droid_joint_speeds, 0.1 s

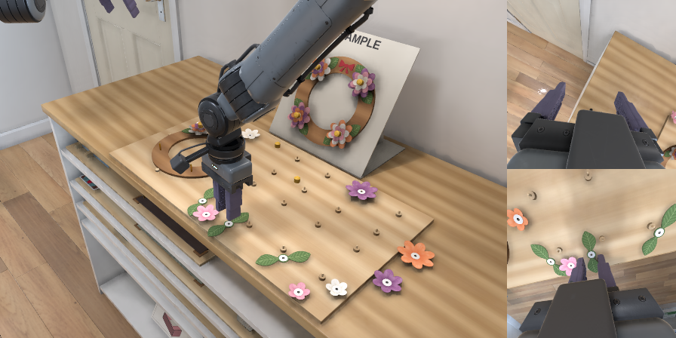R joints -23 67 -66 115 2 -46 101, 23 -310 54, 0 0 -100, -37 -93 0, 25. L joints 5 2 30 99 -53 -75 24, 507 380 222, 45 0 -89, 0 -100 0, 94. Torso joints 787. Base. Camera -539 -684 612, 72 40 -57, 49 -87 0

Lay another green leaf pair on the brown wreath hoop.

[0.00, 0.00, 0.00, -0.02, 0.01, 0.02, -0.01, 0.74, 0.00, 0.00, 0.00, 0.00, 0.00, 0.00, 0.00, 0.00, 0.000, 0.000, 0.000, 0.00]
